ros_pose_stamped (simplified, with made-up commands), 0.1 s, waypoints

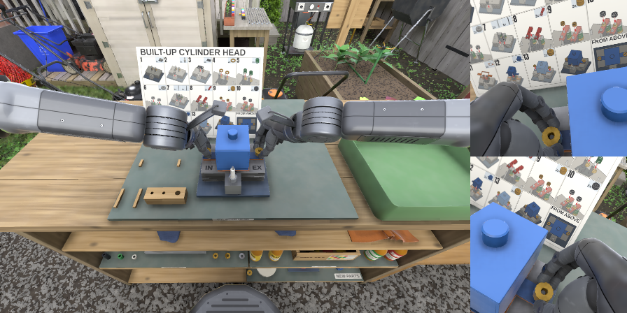R 464 -73 101, -1 32 -95, 100 9 2, 18, tips 15 28 124, 24 61 126, 6 62 125, -10 43 56, -22 42 51. L 463 81 101, 11 -31 -94, -94 -34 0, 18, tips 14 -28 124, 23 -60 125, 6 -63 125, -10 -43 56, -22 -41 51. Base. Head 0 45. Camera 72 -1 495, 68 0 -73, 0 -100 0
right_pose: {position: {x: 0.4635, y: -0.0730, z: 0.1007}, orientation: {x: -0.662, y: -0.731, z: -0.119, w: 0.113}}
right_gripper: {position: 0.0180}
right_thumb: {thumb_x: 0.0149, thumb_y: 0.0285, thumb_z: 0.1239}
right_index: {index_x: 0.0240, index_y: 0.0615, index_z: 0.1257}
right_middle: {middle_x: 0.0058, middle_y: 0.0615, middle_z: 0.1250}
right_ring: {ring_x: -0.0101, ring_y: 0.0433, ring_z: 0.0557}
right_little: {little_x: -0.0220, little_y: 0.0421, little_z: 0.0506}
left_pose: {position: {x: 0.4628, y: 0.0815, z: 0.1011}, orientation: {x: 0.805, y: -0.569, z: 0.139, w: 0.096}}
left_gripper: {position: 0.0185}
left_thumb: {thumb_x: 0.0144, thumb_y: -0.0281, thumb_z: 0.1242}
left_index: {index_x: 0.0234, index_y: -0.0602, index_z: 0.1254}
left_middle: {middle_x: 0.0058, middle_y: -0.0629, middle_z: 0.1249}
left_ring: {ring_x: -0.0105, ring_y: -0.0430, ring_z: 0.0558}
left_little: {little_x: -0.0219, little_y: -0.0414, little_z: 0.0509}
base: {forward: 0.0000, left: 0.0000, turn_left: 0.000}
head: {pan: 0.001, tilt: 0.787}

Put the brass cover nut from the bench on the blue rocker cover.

right_pose: {position: {x: 0.4622, y: -0.0731, z: 0.1002}, orientation: {x: -0.795, y: -0.583, z: -0.138, w: 0.101}}
right_gripper: {position: 0.0036}
right_thumb: {thumb_x: 0.0148, thumb_y: 0.0440, thumb_z: 0.1199}
right_index: {index_x: 0.0220, index_y: 0.0500, index_z: 0.1217}
right_middle: {middle_x: 0.0058, middle_y: 0.0556, middle_z: 0.1230}
right_ring: {ring_x: -0.0102, ring_y: 0.0436, ring_z: 0.0556}
right_little: {little_x: -0.0214, little_y: 0.0417, little_z: 0.0510}
left_pose: {position: {x: 0.4616, y: 0.0821, z: 0.0983}, orientation: {x: 0.674, y: -0.718, z: 0.118, w: 0.129}}
left_gripper: {position: 0.0031}
left_thumb: {thumb_x: 0.0165, thumb_y: -0.0455, thumb_z: 0.1193}
left_index: {index_x: 0.0219, index_y: -0.0498, index_z: 0.1219}
left_middle: {middle_x: 0.0058, middle_y: -0.0584, middle_z: 0.1234}
left_ring: {ring_x: -0.0103, ring_y: -0.0425, ring_z: 0.0559}
left_little: {little_x: -0.0215, little_y: -0.0414, little_z: 0.0509}
base: {forward: 0.0001, left: 0.0002, turn_left: 0.000}
head: {pan: 0.010, tilt: 0.787}
